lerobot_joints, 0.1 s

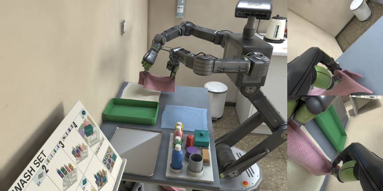R joints 99 42 -100 90 94 -42 -37, 596 -132 155, 43 -11 -90, 23 97 -1, 0, tips 14 44 123, 16 60 125, 7 45 63, -10 43 56, -22 42 51. L joints 97 18 -99 97 105 -44 -33, 426 -93 132, 20 -6 -98, 23 97 -1, 3, tips 15 -34 125, 24 -52 126, 7 -52 126, -10 -43 56, -22 -42 51. Torso joints 368. Base. Camera 690 1441 818, -5 -88 -47, -100 5 1
{"right_j1.pos": 98.8, "right_j2.pos": 42.0, "right_j3.pos": -100.5, "right_j4.pos": 90.4, "right_j5.pos": 94.4, "right_j6.pos": -41.6, "right_j7.pos": -37.2, "right_grip.pos": 0, "right_thumb_x.pos": 13.9, "right_thumb_y.pos": 44.1, "right_thumb_z.pos": 122.8, "right_index_x.pos": 15.7, "right_index_y.pos": 59.7, "right_index_z.pos": 124.8, "right_middle_x.pos": 6.8, "right_middle_y.pos": 45.0, "right_middle_z.pos": 62.8, "right_ring_x.pos": -10.1, "right_ring_y.pos": 43.4, "right_ring_z.pos": 55.7, "right_little_x.pos": -21.8, "right_little_y.pos": 41.8, "right_little_z.pos": 51.0, "left_j1.pos": 97.4, "left_j2.pos": 18.0, "left_j3.pos": -98.9, "left_j4.pos": 97.5, "left_j5.pos": 104.7, "left_j6.pos": -44.0, "left_j7.pos": -32.5, "left_grip.pos": 3, "left_thumb_x.pos": 14.9, "left_thumb_y.pos": -33.7, "left_thumb_z.pos": 125.0, "left_index_x.pos": 24.2, "left_index_y.pos": -51.7, "left_index_z.pos": 125.9, "left_middle_x.pos": 6.8, "left_middle_y.pos": -52.4, "left_middle_z.pos": 126.2, "left_ring_x.pos": -10.0, "left_ring_y.pos": -43.1, "left_ring_z.pos": 55.9, "left_little_x.pos": -21.7, "left_little_y.pos": -41.9, "left_little_z.pos": 51.1, "t1.pos": 367.9, "forward.pos": 0.0, "left.pos": 0.0, "turn_left.pos": 0.0}

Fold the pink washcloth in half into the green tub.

{"right_j1.pos": 97.1, "right_j2.pos": 38.8, "right_j3.pos": -98.8, "right_j4.pos": 81.5, "right_j5.pos": 99.5, "right_j6.pos": -42.5, "right_j7.pos": -45.3, "right_grip.pos": 0, "right_thumb_x.pos": 17.6, "right_thumb_y.pos": 57.5, "right_thumb_z.pos": 117.4, "right_index_x.pos": 18.9, "right_index_y.pos": 44.3, "right_index_z.pos": 118.7, "right_middle_x.pos": 6.7, "right_middle_y.pos": 45.0, "right_middle_z.pos": 62.8, "right_ring_x.pos": -10.1, "right_ring_y.pos": 43.2, "right_ring_z.pos": 55.5, "right_little_x.pos": -21.1, "right_little_y.pos": 40.9, "right_little_z.pos": 51.7, "left_j1.pos": 96.2, "left_j2.pos": 15.4, "left_j3.pos": -98.1, "left_j4.pos": 89.5, "left_j5.pos": 108.6, "left_j6.pos": -46.0, "left_j7.pos": -39.3, "left_grip.pos": 0, "left_thumb_x.pos": 17.2, "left_thumb_y.pos": -54.8, "left_thumb_z.pos": 117.3, "left_index_x.pos": 21.2, "left_index_y.pos": -41.4, "left_index_z.pos": 121.7, "left_middle_x.pos": 5.7, "left_middle_y.pos": -42.0, "left_middle_z.pos": 120.2, "left_ring_x.pos": -10.2, "left_ring_y.pos": -43.4, "left_ring_z.pos": 55.7, "left_little_x.pos": -21.1, "left_little_y.pos": -41.3, "left_little_z.pos": 51.4, "t1.pos": 367.9, "forward.pos": 0.2, "left.pos": -0.1, "turn_left.pos": 0.0}
